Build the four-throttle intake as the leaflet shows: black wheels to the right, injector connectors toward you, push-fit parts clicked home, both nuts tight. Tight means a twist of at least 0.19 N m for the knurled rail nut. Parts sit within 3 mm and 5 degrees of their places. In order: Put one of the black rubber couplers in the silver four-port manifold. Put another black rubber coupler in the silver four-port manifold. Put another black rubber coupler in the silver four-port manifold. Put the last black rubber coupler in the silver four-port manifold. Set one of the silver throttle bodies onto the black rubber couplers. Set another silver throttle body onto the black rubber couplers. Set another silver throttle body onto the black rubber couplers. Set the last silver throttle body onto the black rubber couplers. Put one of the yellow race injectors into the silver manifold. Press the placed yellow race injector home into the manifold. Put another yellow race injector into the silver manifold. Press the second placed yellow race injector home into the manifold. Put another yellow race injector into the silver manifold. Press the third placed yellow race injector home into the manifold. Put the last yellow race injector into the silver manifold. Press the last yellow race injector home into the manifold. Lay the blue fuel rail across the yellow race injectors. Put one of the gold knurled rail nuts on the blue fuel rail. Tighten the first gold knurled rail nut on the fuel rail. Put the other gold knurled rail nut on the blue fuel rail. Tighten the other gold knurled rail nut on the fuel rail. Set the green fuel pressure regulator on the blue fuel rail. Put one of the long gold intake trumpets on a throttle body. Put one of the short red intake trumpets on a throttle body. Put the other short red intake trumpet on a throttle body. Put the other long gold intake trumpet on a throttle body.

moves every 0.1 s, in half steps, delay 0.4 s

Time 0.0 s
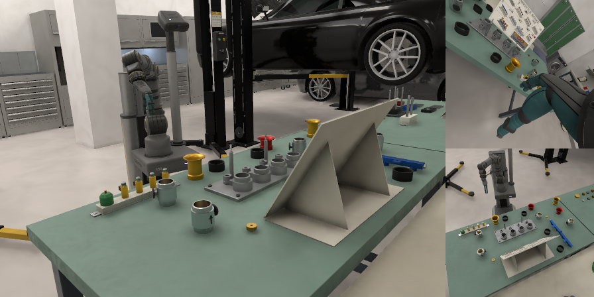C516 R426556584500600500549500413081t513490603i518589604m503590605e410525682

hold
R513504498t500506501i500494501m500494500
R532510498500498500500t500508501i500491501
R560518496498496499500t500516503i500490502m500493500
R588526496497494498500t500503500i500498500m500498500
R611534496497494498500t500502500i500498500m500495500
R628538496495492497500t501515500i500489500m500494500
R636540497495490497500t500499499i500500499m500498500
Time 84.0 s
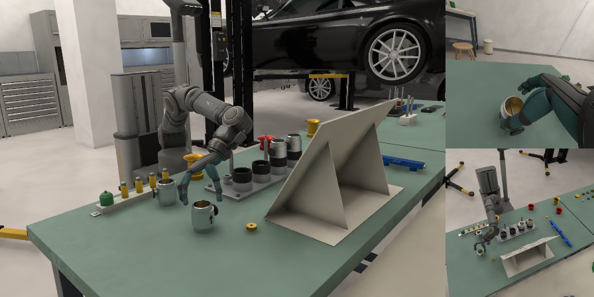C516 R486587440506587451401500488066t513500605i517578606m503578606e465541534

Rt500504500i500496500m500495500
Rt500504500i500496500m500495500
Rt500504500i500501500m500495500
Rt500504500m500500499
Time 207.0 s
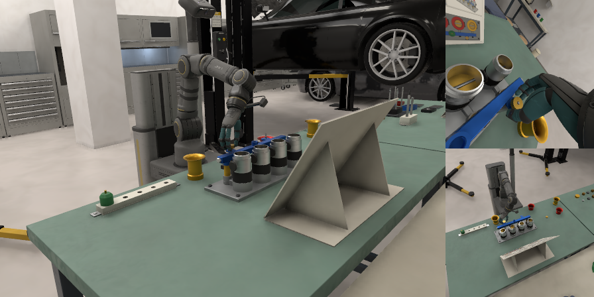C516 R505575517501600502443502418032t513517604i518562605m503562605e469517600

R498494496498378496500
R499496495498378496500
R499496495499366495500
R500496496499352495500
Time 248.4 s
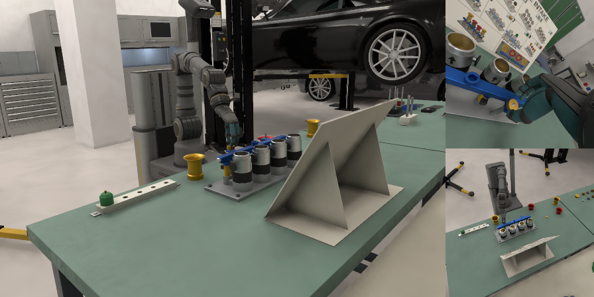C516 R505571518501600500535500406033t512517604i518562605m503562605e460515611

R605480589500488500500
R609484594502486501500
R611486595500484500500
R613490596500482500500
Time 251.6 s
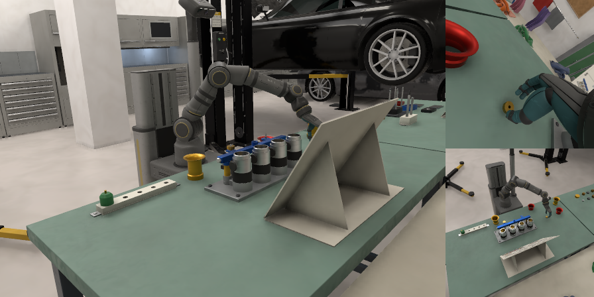C516 R592596592500600500572500430035t512516604i518563605m504563605e496526601

hold
R497506498
R497514498
R497528498
R498536499t501502500i500497500m500498500
R498534499t501505500i500495500m500496500
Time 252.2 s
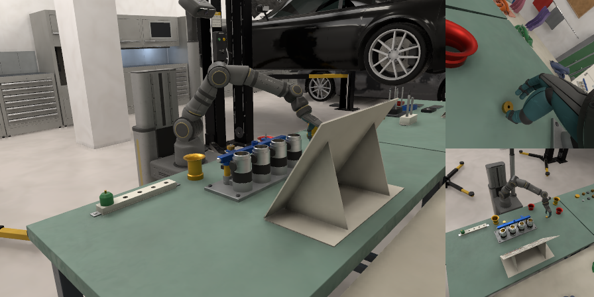C516 R592596592500600500572500430035t512516604i518563605m504563605e496526601

R498526499
Ri500495500m500496500
Rt500503500i500495500m500496500
Rt500503500i500495500m500496500
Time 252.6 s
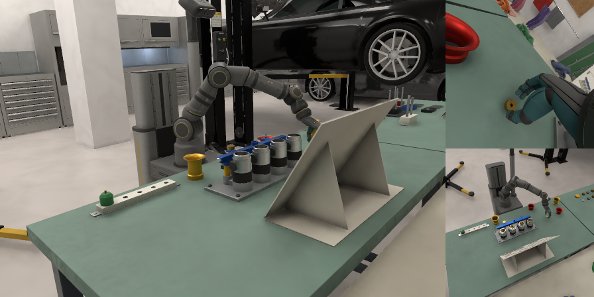C516 R591599592500600500572500430035t512516604i518563605m504563605e496527601

R499500497i500495500m500496500
Rt500503500i500495500m500496500
Rt500498500i500500499m500496500
Rm500496500
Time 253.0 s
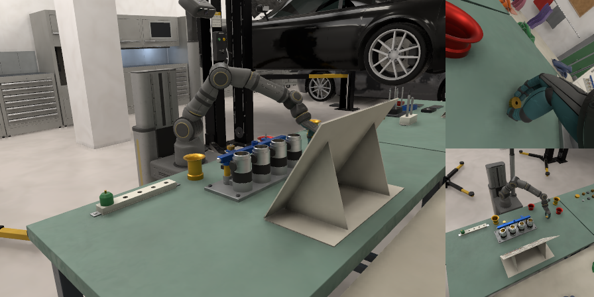C516 R591602592500600500572500430025t513520604i518557605m504558605e497527601

Rt500502500i500497499m500501500
Rt500509498i500493499m500500499
Rt500510498
Rt500507499i500496500
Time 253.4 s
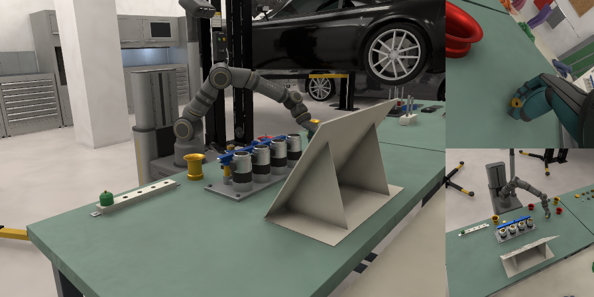C516 R591602591500600500572500430020t513521604i518553606m504554605e497527601

Rt501507499i499495499m500498500
Rt501508498i499494498
Rt501509498i499493498
Rt502510498i500492498m500496499
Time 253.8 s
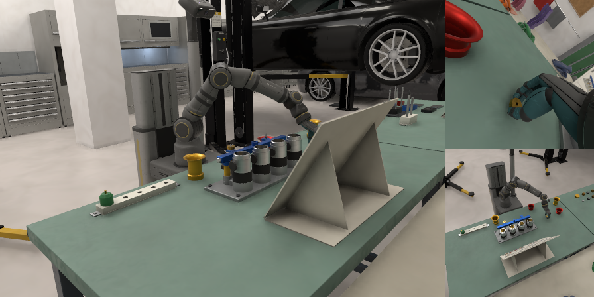C516 R591603591500600500572500430018t513522604i518551605m504554605e497527601

hold
Rt502510498
Rt501511497i499492497
hold
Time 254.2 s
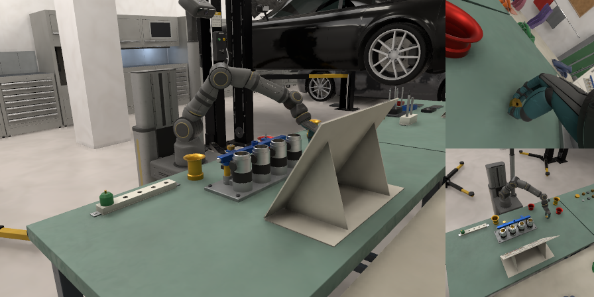C516 R591602591500600500572500430018t512523604i518551605m504554605e497527601

R498496499t501512497
R494480499500496500500i499492497
R488458497500488500500t502512497
R471430494500472500500
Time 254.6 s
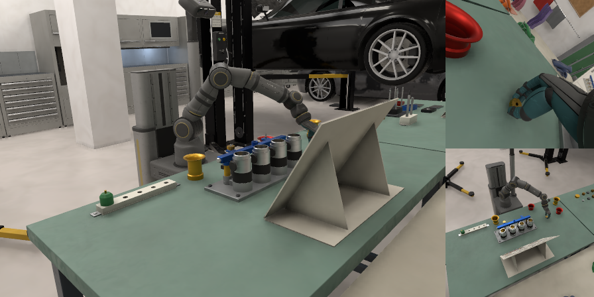C516 R591602591500600500572500430017t513523604i518551606m504553605e497527601

R451410492500456500500t502513497i500491497
R436398490500440500500
R427394490500430500500t502514496m500496498
R426398484500424500500
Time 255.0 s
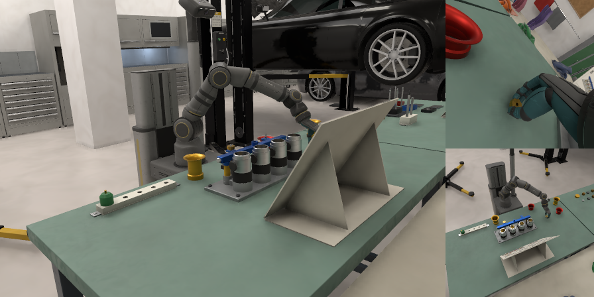C516 R591600592500600500573500432017t513523604i518551605m504553605e496526601

R426406480500422500500
R426416473500422500500
R426426464500422500500
R427436455501420498500
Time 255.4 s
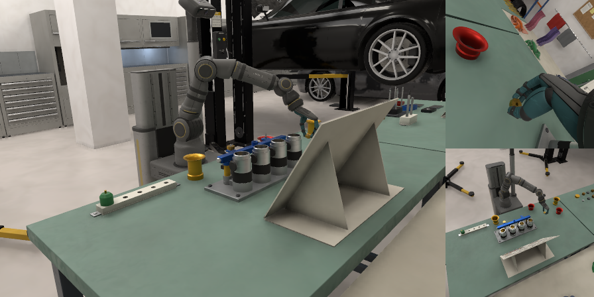C516 R582586590500600500589500454016t513523605i518551605m504553605e481519602

R426446445501418498500
R426458433501418498500
R426468424503420499500i498490496m500496499
R424480416503420499500
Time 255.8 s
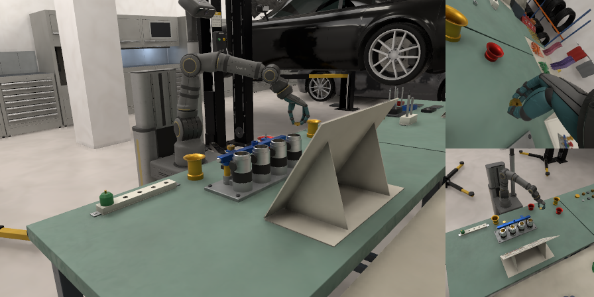C516 R572574587499600500599501489016t513523604i519551605m504553605e470516608

R424490409503420499500
R420496402502420501500e512526400
R418500399502422501500
R420504400502428501500
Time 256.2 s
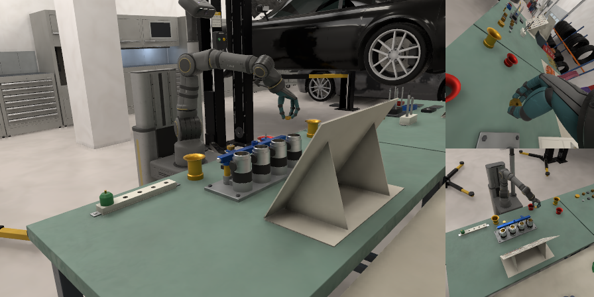C516 R559565578500600499593501537016t513523604i518551605m504553605e469516606

R425510407502438501500
R441520426502452501500
R458526445501466503500
R475522467501480503500
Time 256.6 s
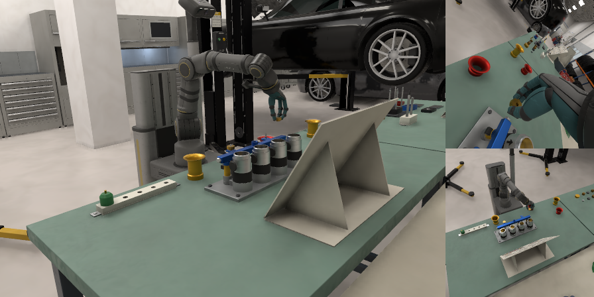C516 R547564564500600499569500572016t513523604i517551605m503553605e471519592

R487514483
hold
hold
hold
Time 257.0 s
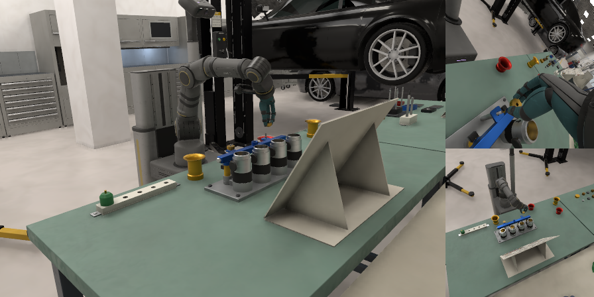C516 R537566551501600500546500589016t513523604i517551605m503553605e472524581

hold
hold
Rt500513496m500497499
R500500500
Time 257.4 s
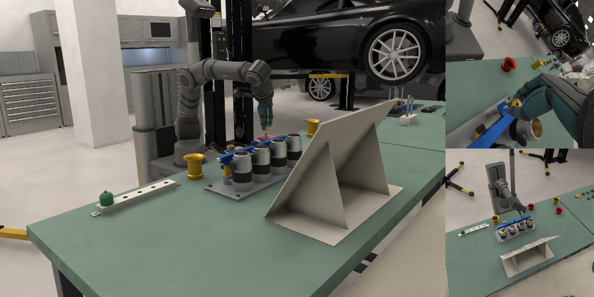C516 R535568549500600500542500591016t513523604i517551605m503553605e472525579

R502500501
hold
hold
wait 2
R497508501
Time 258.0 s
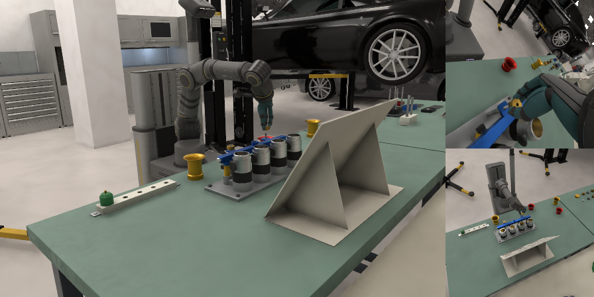C516 R535568549500600500542500591016t512523604i517550605m503553605e472525579

R495514504
R495514504
hold
hold
hold
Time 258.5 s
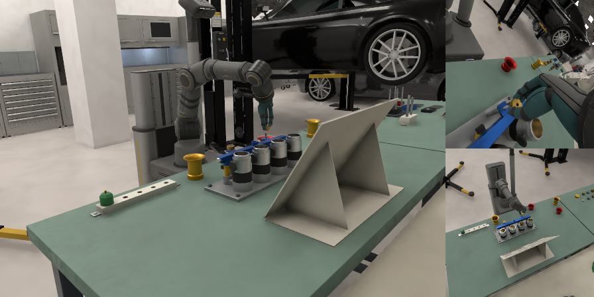C516 R535568550500600500542500591016t512523604i517550605m503553605e472525579

hold
R500500500
R500502500
R501504498t503514497i500490497
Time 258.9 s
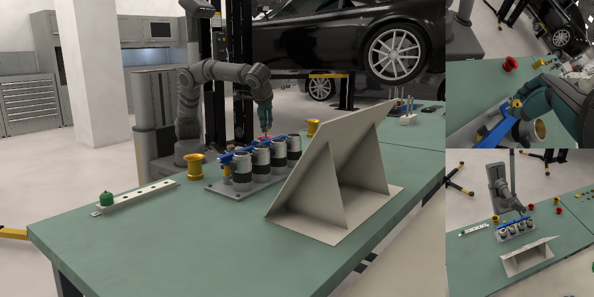C516 R535570550500600500542500591016t512523604i517550605m503553605e472525580

R499506497
R499506497
R498508499
R500508500
R500510500
R500510500
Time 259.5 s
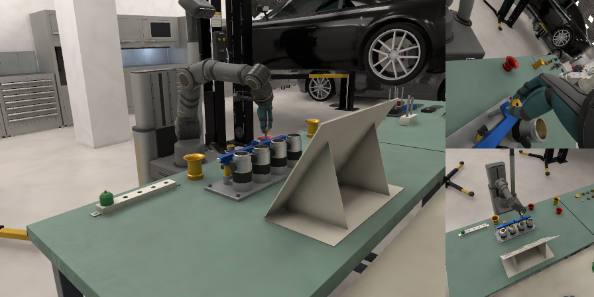C516 R535571550500600500542500591016t513523605i517551605m503553605e472525579

R500512500
R500512500
R500512500
hold
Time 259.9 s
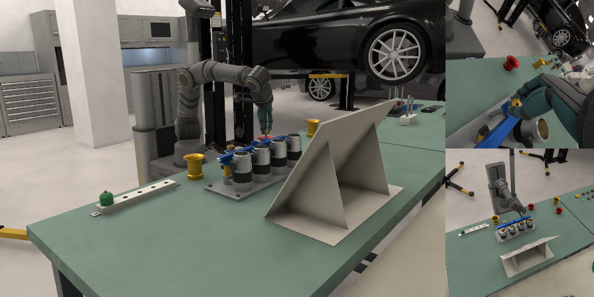C516 R535572550500600500542500591016t513523605i517551605m503553605e471525579

hold
R500502500
hold
hold
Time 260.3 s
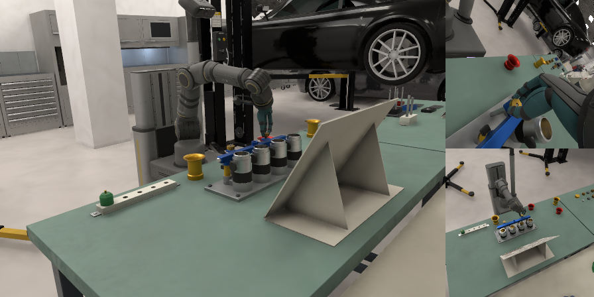C516 R535574550499600500542500591016t513523605i517550605m503553605e471525579

R502502497500508500500t501515495i500490496
R503504495499522497500
R503504495498560499500
R502502497498600499500i499489496
R502502497500630500500
R502502497501646498500
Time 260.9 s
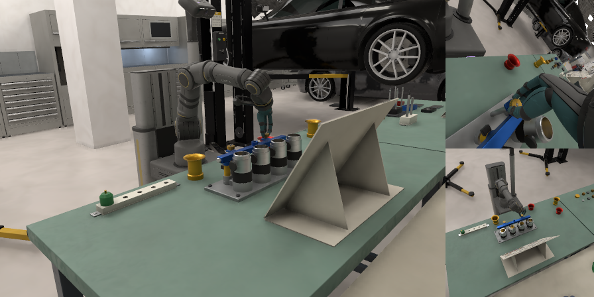C516 R535575550500600500543500590016t513523605i518550605m503553605e471525579

R502502497501652498500
R500502496501654498500
R500502496500654500500
R500502496498654499500e511508636
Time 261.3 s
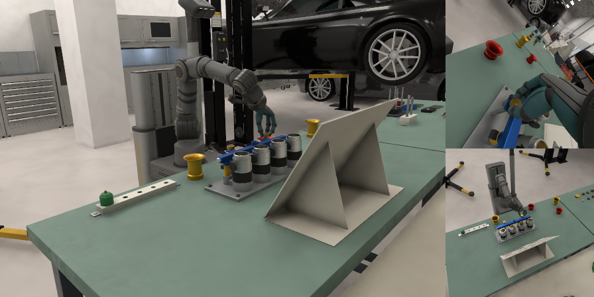C516 R535575550500600500582500557016t512523604i518550605m503553605e467519590

R500500496498652499500
R499500495498652499500t504513496m501495498e568536626
R499498495498652499500
R499500495498654499500e641582608
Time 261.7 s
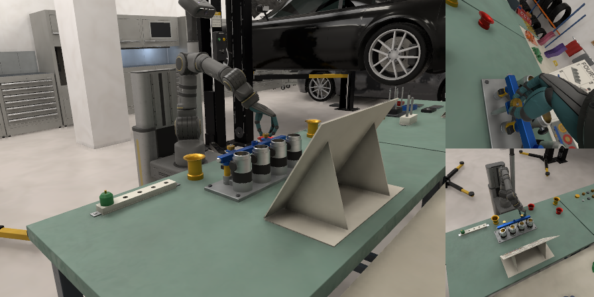C516 R536575550499600501599501488016t511524604i518550605m503554605e465515613

R499504495497654501500
R498504496499654502500
R496504495501654503500
R495504497501654503500
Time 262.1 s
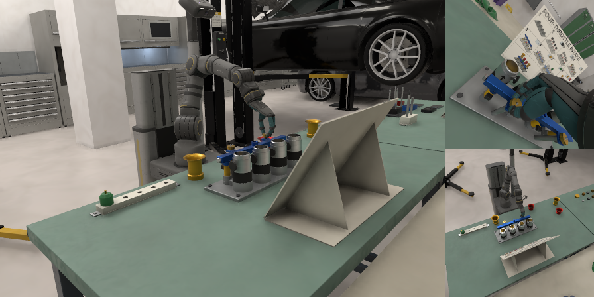C516 R536574550501600501550501413016t513525604i518551606m504555606e473519632

R495504497501656503500
R496504500501654503500
R496504500501644503500
R496504500502632501500t500512497i499487495m500494498
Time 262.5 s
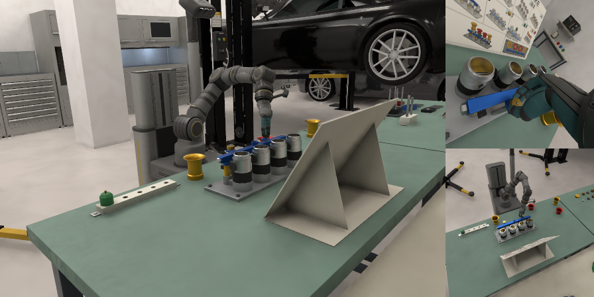C516 R537575549502600500470501405016t514525604i518551606m504555605e497535641

R497504501502606501500t500507499i499493498m500497499e519504396
Rt500501500i500499500m500500501
R499500502503528499500t501500500i500502500m500501500
R501500503503502499500t500499499i500503500m500502500
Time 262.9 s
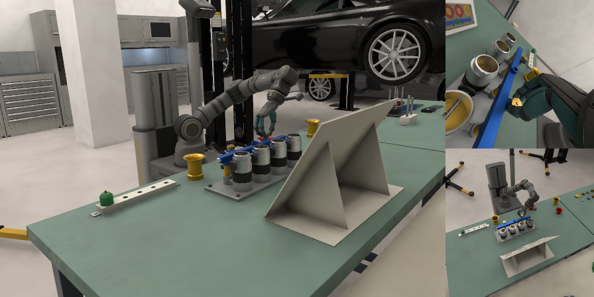C516 R536575548501600499410500457016t514525604i518551606m504554605e515547628

R501500503501470498500t500499500i500503500m500503500
R502498501500422500500t500498500i500503500m500503500
R502498501500380500500t499494500i499509500m500505500e442446607
R502496501500354500500t499495500i499508499
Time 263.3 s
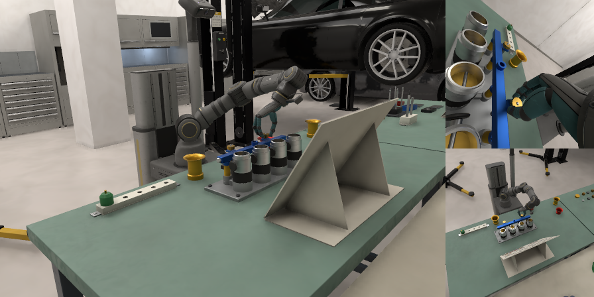C516 R536575548500600500400500492019t514523604i519552606m504555606e517548615

R501498503499342502500t499497500i499505499
R499500502497336501500
R499500502497334501500i500499500
R499502502497334501500
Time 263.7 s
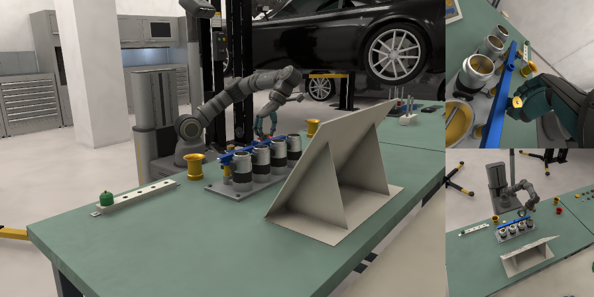C516 R536575549501600500412501453027t514519604i518559606m504559606e514544623

R499504502497336501500e331414459
R500510500499340502500t499500500
R498512499499344502500m499500500
R498514496499346502500
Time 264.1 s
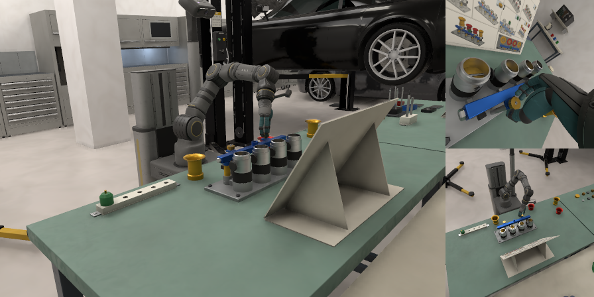C516 R536574549501600500480501402031t513518604i518561605m504561605e494530637

R498510496499346502500
R498506496498344499500
R499502497499340497500
R499498497500336496500
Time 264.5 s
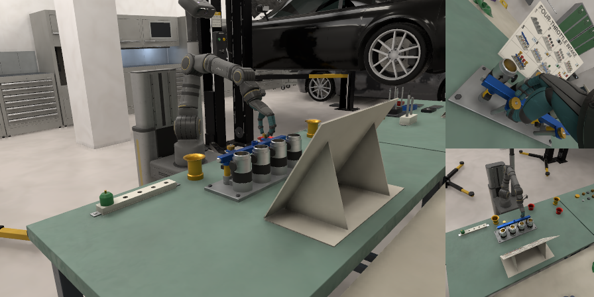C516 R536574550500600501562500422031t513518604i518561605m504561605e469518629

R499496497500336496500
R499496497502336497500e543538356
R498496496502338497500t500503500i500497500m500496500
R496496495503348499500t500504500i500496500m500494499
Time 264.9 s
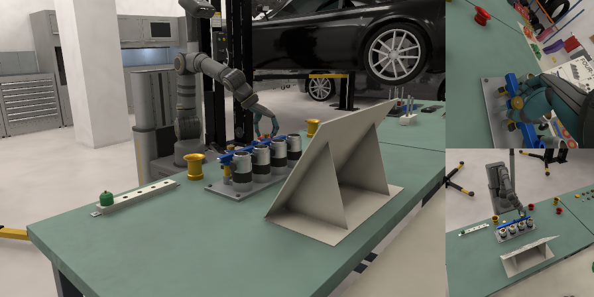C516 R535576550498600500600502494031t513518604i518561605m503561605e464515613

R494494494503370499500i500496500m500494499
R496496495503408499500t500504500i500496500m500495500
R498496496502446501500t500499500i500496500m500496500
Ri500496500m500496500
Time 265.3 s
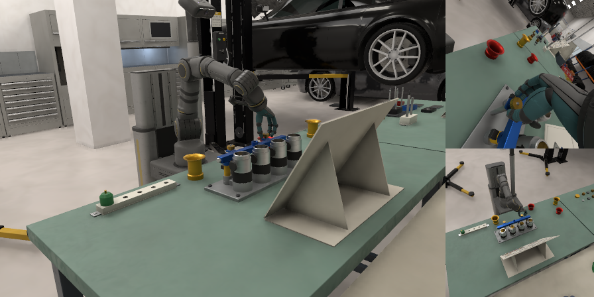C516 R536576550500600499568501574029t513519604i518560605m503559605e470519591

R498496499i500496500m501500500
Rt500504499i500498499m501499499
Rt501510498i499495498m501498499
Rt501515496i499492497m500495498
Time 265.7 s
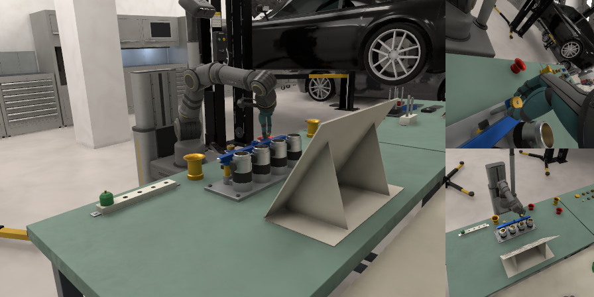C516 R535576549500600500524500597021t513521604i518555605m503554605e477527579

hold
R498498499500514500500t501513497i500491497m500494498
R499498502500558500500
R499498502498606499500
R499498502501640498500
